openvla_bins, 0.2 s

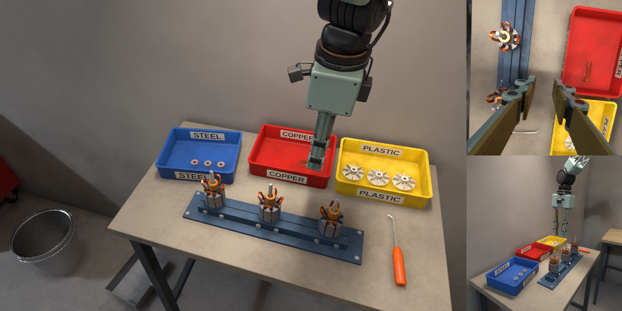R 187 -2 733, 2 68 73, 33 -69 64, 33. Base. Camera 701, -6 -72 -69

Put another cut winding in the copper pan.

125 153 104 126 131 125 48 128 128 128
